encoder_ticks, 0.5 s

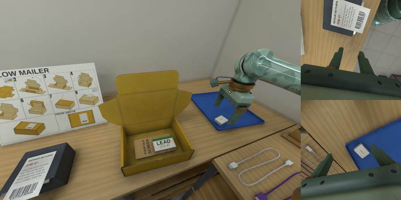R joints 121 90 -93 119 142 -127 7, 392 -439 102, 0 1 -100, 92 -39 0, 100. L joints 117 75 -75 127 165 -141 20, 384 329 170, 0 -1 -100, -100 0 0, 40. Torso joints 214. Base. Head -20 37. Camera 204 -30 411, 75 -27 -60, -34 -94 0
3423,3076,986,3404,3662,605,2132,100,3374,2902,1196,3488,3920,448,2274,40,214,0,0,2048,1820,2471

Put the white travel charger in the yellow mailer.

3402,3086,993,3320,3636,603,1786,100,3374,2902,1196,3487,3920,448,2274,40,214,0,0,2048,1822,2471
